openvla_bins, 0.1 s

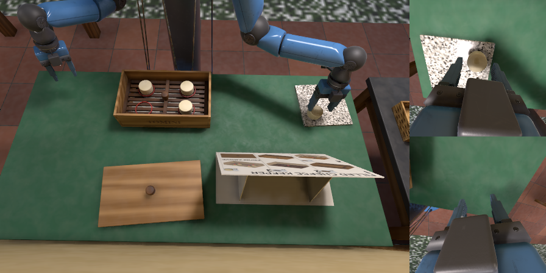R -532 -237 873, -10 52 85, -87 37 -33, 56. L 450 -115 893, -1 55 83, -100 -2 0, 68. Base. Camera 847, 1 -39 -92

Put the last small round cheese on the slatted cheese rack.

128 128 128 128 128 128 152 128 131 135 129 129 127 184 128 128 128
